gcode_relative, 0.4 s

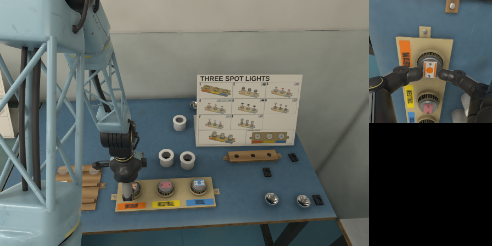R 472 -63 50, 0 0 -100, 100 -1 0, 26, tips 0 -26 158, 30 124 157, 0 24 160, -30 124 157. Base. Camera -16 -194 873, 69 -7 -72, -8 -100 2

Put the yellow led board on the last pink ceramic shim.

G91 G1 X7.6 Y57.6 Z8.5 A0.1 B-0.1 C20.2 S26.0
